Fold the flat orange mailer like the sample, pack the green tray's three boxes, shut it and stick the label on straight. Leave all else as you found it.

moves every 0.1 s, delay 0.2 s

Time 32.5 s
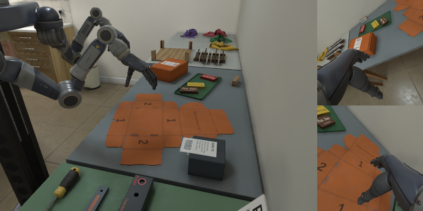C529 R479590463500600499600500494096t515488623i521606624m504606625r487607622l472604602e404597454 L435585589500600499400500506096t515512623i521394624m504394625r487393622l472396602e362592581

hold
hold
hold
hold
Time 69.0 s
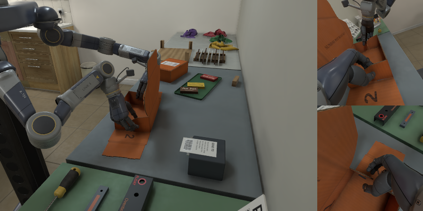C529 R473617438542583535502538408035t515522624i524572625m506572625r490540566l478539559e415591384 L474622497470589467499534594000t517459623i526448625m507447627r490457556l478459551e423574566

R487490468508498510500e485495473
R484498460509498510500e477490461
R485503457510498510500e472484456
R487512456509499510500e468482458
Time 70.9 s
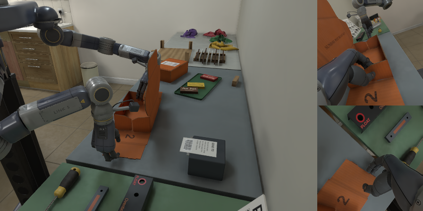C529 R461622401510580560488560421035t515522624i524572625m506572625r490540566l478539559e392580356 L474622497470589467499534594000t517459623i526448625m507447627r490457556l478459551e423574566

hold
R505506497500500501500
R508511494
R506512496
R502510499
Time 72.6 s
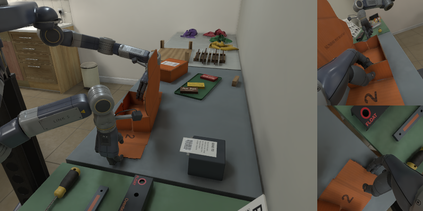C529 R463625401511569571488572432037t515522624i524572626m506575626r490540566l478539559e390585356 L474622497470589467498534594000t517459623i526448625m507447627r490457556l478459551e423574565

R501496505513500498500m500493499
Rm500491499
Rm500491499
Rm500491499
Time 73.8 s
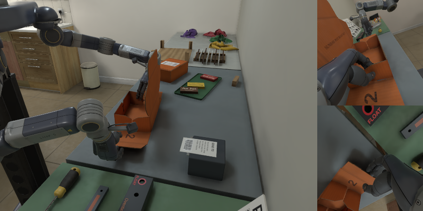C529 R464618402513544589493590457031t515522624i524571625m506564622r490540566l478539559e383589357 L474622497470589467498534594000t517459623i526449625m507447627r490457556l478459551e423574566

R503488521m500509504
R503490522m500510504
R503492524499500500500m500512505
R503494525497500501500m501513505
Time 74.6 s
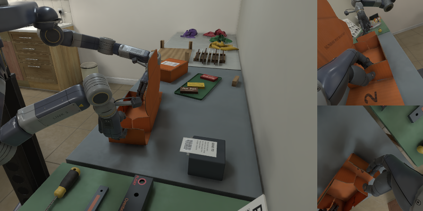C529 R466608417513548587493588453032t515522624i524571625m506567625r490540566l478539559e393585359 L474622497470589467499534594000t517459623i526448625m507447627r490457556l478459551e423574566

R504508523495500501500m500502500
R503512519m499499499
R502515511500500500500m499496499
R500517502499500500500m499495499
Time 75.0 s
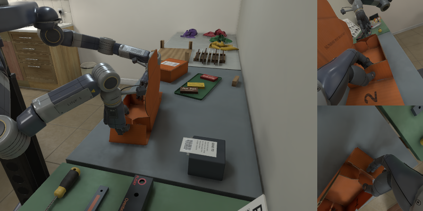C529 R467610427512557581491582443039t515522624i524571625m507581628r490540566l478539559e401582362 L474622497470589467499534594000t516459623i526448625m507447627r490457556l478459551e423574566

R499518494498500500500m500496499
R498517488497500500500m500498499
R498513486495500501500m500499500
R498511486492500502500e500493496
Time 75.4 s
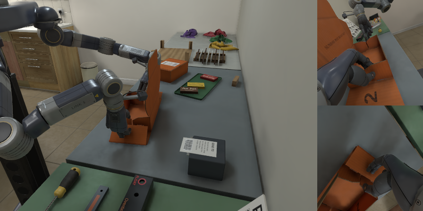C529 R467618429512559580491581442035t515522624i524571625m506573626r490540566l478539559e401585363 L474622497470589467499534594000t516459623i526448625m507447627r490457556l478459551e423574566

R498507487489500502500i500503500e505489496
R499505489488501502500e508489498
R499506493489500502500
R500508495490500502500
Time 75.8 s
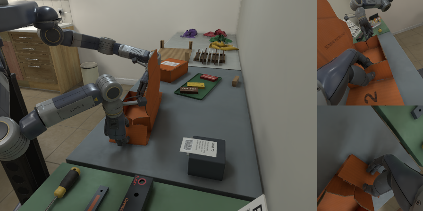C529 R466622422511568573489574433034t515522624i523570625m506572625r490540566l478539559e400583362 L474622497470589467499534594000t516459623i526448625m507447627r490457556l478459551e423574565

R500509497492500501500i500499500m500499500
R500509499493500501500
R500506502
R501504505t500501500
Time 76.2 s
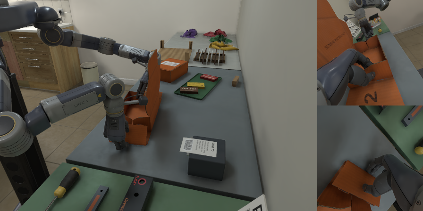C529 R466626419509578562488563423036t515521624i523572625m506572626r490540566l478539559e404580362 L474622497470589467499534594000t516459623i526448625m507447627r490457556l478459551e423574566

R502503510m500502500
R502501511502500500500t500501500
R501497507508500499500m501503500
R500493503513500498500t500499500
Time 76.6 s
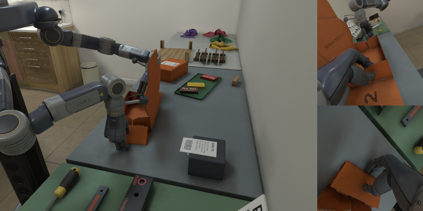C529 R466627420509580559487559421032t515523624i523571625m506570625r490540566l478539559e406580364 L474622497470589467498534594000t516459623i526448625m507447627r490457556l478459551e423574565

R500490502516500497500e482508492
R500487502517500497500m500497500
R501486504517499497500t500498500i500499500m500498500
R501486506516499497500t500504499i500497499m500497499r500500499
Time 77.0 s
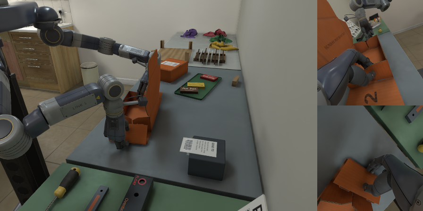C529 R466624421511571570488571430037t515523624i524574625m507576626r490540566l478539559e401582362 L474622497470589467499534594000t516459623i526448625m507447627r490457556l478459551e423574566

R502486509517500497500t501510498i499494499m499493498r500500497l501501498
R502485512518500497500t501517496i499490498m499490497
R502486515518499496500t502521494i499488498m499487497r500500497l501501497
R502487517518499496500t499491502i501502501m500500501r500500499l501500500
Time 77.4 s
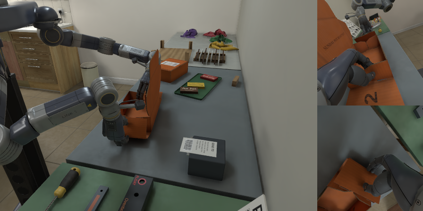C529 R466617421513553584491585448034t515526623i524574625m507576625r490541565l479539559e394587360 L474622497470589467499534594000t516459623i526449625m507446627r490457556l478459550e423574566

R502489517518500497500i501507502r500500502l500500502
R502491517516500498500i501511503r500500502l500499502e494512507
R503495518513500498500i501511503r500500502l500500502
R503499519508499499500i501512502m501505502r500500501
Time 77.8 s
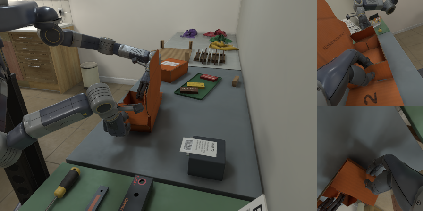C529 R467610426515529595495596472021t515530623i523564624m506568623r490540563l479540558e390593363 L474622497470589467498534594000t516459623i526449625m507446627r490457556l478459550e423574566

R502503519502499499500i501513502m501506502r500500501l500500501
R502505517496500499500i502516503m500501501
R501506515490500500500i502519503
R501501511488501500500i500501500
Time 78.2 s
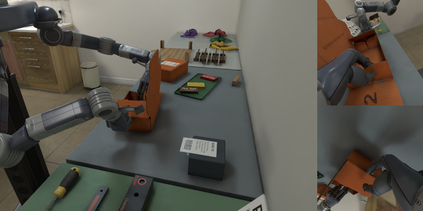C529 R468608433515517597498599483030t515522624i523563623m507572625r490540566l479539559e390596366 L474622497470589467498534594000t516459623i526449625m507446627r490457556l478459550e423574565

R501500506492501500500i499494499
Ri499492499
hold
hold
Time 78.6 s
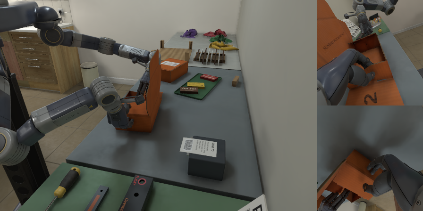C529 R469610438516531594498595469037t515522624i524577626m506572625r490540566l479539560e395593365 L474622497470589467499534594000t516459623i526449625m507446627r490457556l478459550e423574566

R500500506485499501500
R501500511471500501500m500500499e539463499
R501500513467501500500e545458506
R501501511467502500500e545461517
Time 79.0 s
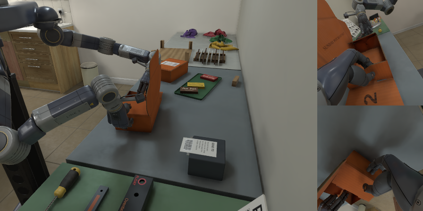C529 R468610438515539591497592461035t515522624i524572625m506572626r490540566l479539560e398590365 L474622497470589467498534594000t516459623i526449625m507446627r490457556l478459550e423574566

R501502510468503501500e544466527
R502503509470504502500m500500501e541469534
R502504508474503503500
R502505506477503503500
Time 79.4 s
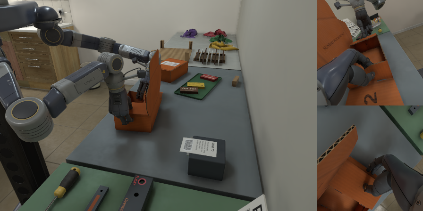C529 R469612441517578560496562421034t515522624i524572625m506572625r490540566l479539560e418573372 L474622497470589467499534594000t516459623i526449625m507446627r490457556l478459550e423574566

R501507505478503503500e523476534
R501508505479502503500e521470535
R501508504481502503500t501500500e517476537
R501507504483502503500e512484535
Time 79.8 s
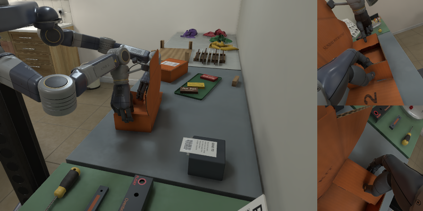C529 R469615443515595527490529405035t515522624i524572625m506572626r490540566l479539560e430562388 L474622497470589467499534594000t516459623i526448625m507446627r490457556l478459550e423574566

R501504502490502502500e507490523
Re502497507
R501502499500500500500
hold
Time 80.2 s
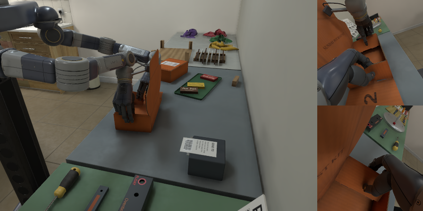C529 R469617444512599503486505401035t515522624i524572625m506572626r490540566l479539560e436554401 L474622497470589467499534594000t516459623i526448625m507446627r490457556l478459550e423574566

hold
R501502500499500500500i500497500m500497500 L499505500501500501500
R501502500497500500500i500495500m500494500e502496508 L499500499500500500500t504467482i493519491m497522486
R500502499496500501500i500495500e502491508 L499499498t505465480i493520490m497523485
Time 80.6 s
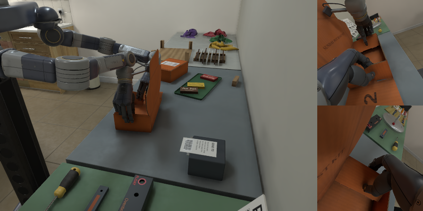C529 R469617443512599503486504401035t515521624i524572625m506572626r490540566l479539560e436554402 L474622497470589467498534594000t516459623i526448625m507446627r490457556l478459550e423574566

R498502498496501501500t500508498i500497499m500496498e502492509
R497502498497501501500t500510498i500497499r500500499l500500498 L498500499t505465479i494521489
R497502498497501501500t500513498i499496499m500496498r500500498e501495507
R497501497497501501500i499495499m500495499r500500497l500500497e502493509
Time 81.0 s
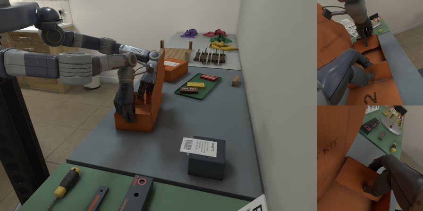C529 R470618443511599496485498401032t515521624i524569626m506568626r490540566l479539560e436551405 L474621497470589467499534594000t515459623i523448625m507446627r490457556l478459550e423574566

R497501497496501501500t500505500i500497500m500497500e501494508
R497501497496501501500
R497501497497501501500e501497506
Rt501505499e500496505
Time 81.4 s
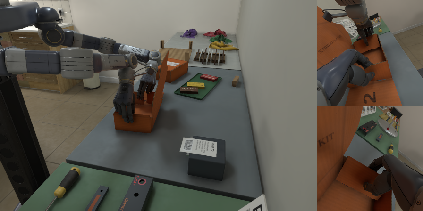C529 R469618442509599491484493402025t515526624i523567625m506567625r490540563l478539557e437548408 L474621497470590467499534594000t515458622i524448625m507446627r490457556l478459551e423573566

R499501498499500500500i499498499
R499501498
hold
Rt500504499i500499500m500499499
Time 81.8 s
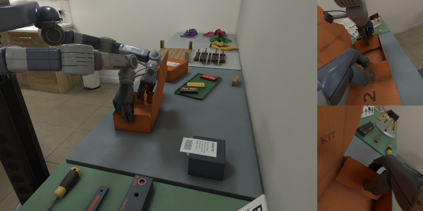C529 R469618442509599488483489402025t515526624i524566625m506566625r490540563l478539557e437547410 L474621497470589467498534594000t515458622i524448625m507447627r490457556l478459551e423573566

Rt500501500m500499500
Rt500499500i500501500m500501500
Rt500498500i500502500m500502500
Rt500499500
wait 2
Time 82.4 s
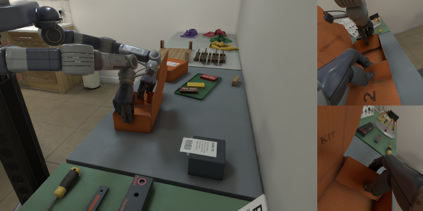C529 R469618441509599488483489402029t515524624i523568625m506567625r490540563l478539557e437547410 L474621497470589467498534594000t515458622i524448625m507447627r490457556l478459551e423573566

Ri500497500m500497500r500500504l501500503
Ri500496500m500496500
Ri500496500m500496500r500500503
Ri500496500m500496500l500500501
Rt500508499i500498499m500498499r500500499l500500499
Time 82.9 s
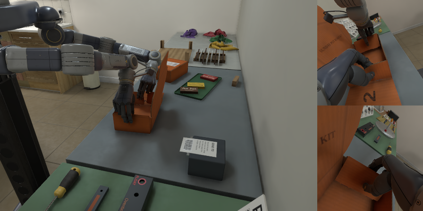C529 R468618441509599488483489402028t515523624i524566625m506566625r490540566l479539559e437547410 L474621497470589467498534594000t515458622i524448625m507447627r490457556l478459551e423573566

Rr500500498
Rt500509498i500498499m500498499l500500498
Rm500497499
Rt500507499i499497500r500500499
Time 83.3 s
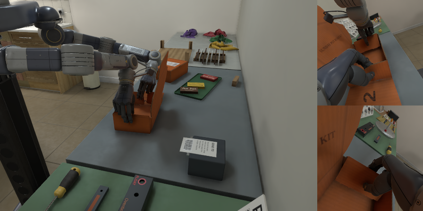C529 R468618441509599488483489402026t515524624i524565625m506565625r490540565l479539559e437547410 L474621497470589467498534594000t515458622i524448625m507447627r490457556l478459551e423573566

Rt500505499m500497499
Rt500502500i500499500m500499500
Rt500499500i501501500m500501500r500500501
Rt500498500i501502500m500502500
Rt500499500
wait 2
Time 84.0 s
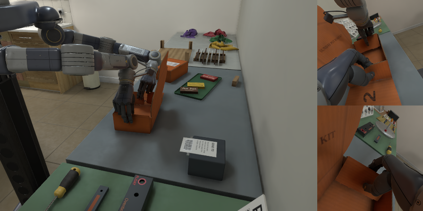C529 R468618441509599488483489402028t515523624i524566625m507566625r490540564l479539558e437547410 L474621497470589467498534594000t515458622i524448625m507447627r490457556l478459551e423573566

hold
Ri499495500m500496500r500500502l500500502
hold
Ri499495500m500496500
Rt500510499i499496499m499497499
Rt502526493i498489496m499491496r500500498l501500498
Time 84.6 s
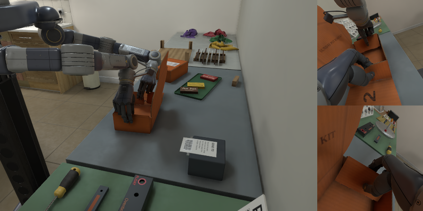C529 R469618441508599488483489402028t515522624i524565626m507565625r490540566l478539559e437547410 L474621497470589467498534594000t515458622i524448625m507447627r490457556l478459551e423573566

Rt504540484i497482493m499484492r500500497
Rt505541481i497479491m499481490l501500497
Rt504537483i497477491m499479490r500500497l501500497
Rt504534485r500500497
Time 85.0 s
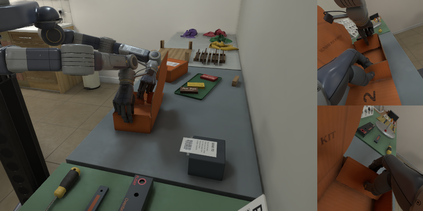C529 R469618441508599488483489402019t515530623i523563625m506563625r490540564l479539558e437547410 L474621497470589467498534594000t515458622i524448625m507447627r490457556l478459551e423573566

Rl500500498 Lt505466480i494520490
Rt504534484i499478491r500500497l500500498
Rt504531486i499481493m499483492l500500498
R499504501497501501500t503526489i499484494m499485493r500500497l500501498
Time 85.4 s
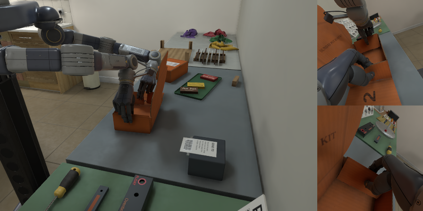C529 R469618441509599488483489402015t515532623i521562625m506562624r491540561l479539555e437547410 L474621497470590467498534594000t515458622i524448625m507447627r490457556l478459551e423573566

R499507502493501501500t502523491i498486495m500486494l500501498e502503519
R499509502492500502500t501520493m501488495r499501498e502503523
R499511502492500502500t501517494i498487495l500501499e501505524
R500514502493501501500t502518494i498489496m499491496l500501499e500509523
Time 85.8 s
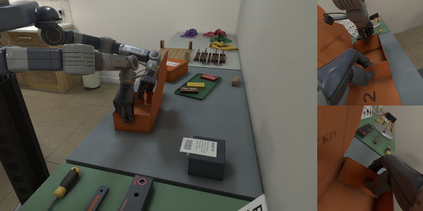C529 R469619441508598483482484403015t515532623i523562625m505562624r491540558l479540553e437547413 L474621497470590467498534594000t515458622i525448625m507447627r490457556l478459551e423573566

R500517502493501501500t502517494r500501498e499512522
R500520503492501502500t502516495i499490497r500501498l500501499e498515526
R500521503493501501500t502515495i499491497m500492497e497513524
R499521502496500500500r500500498
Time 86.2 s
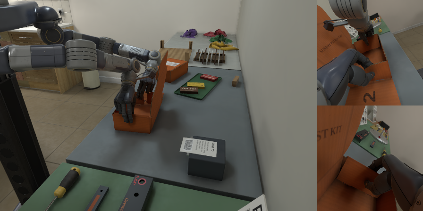C529 R468619441505596471482472406014t515532623i523561625m506561624r490542558l478541551e437547421 L474621497470590467498534594000t515458622i525448625m507447627r490457556l478459551e423573566

hold
Rt501513496m499492497r500500498
R499520501
R499521501500500498500
